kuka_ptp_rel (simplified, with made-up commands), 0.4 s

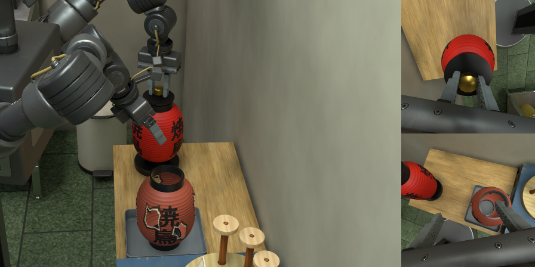R joints 131 26 -92 138 -64 8 -12, 408 -72 316, 36 33 -87, 68 -74 0, 97. L joints -47 147 71 132 -70 30 -91, 392 212 258, 0 0 -100, -99 16 0, 31. Torso joints 681. Camera 605 -1321 1137, -5 84 -55, 99 10 6

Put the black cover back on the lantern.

L: PTP_REL {A1 -0.27, A2 -0.04, A3 0.36, A4 0.06, A5 -0.30, A6 -0.09, A7 -45.54}
L: GRIP(0.8)
